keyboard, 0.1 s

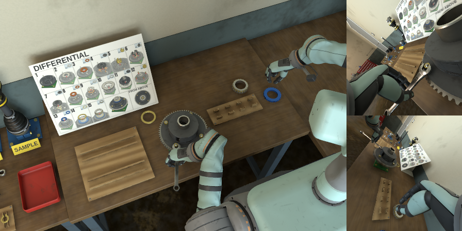R 347 977 742, 0 100 0, -97 0 23, 0, tips 12 30 105, 13 48 106, 5 37 63. L -4 1090 473, -9 100 -1, 100 9 -2, 10, tips 13 -26 105, 18 -48 106, 4 -49 105. Base. Camera 1180, -1 85 52, 100 1 0

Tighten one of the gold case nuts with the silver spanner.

L> x10
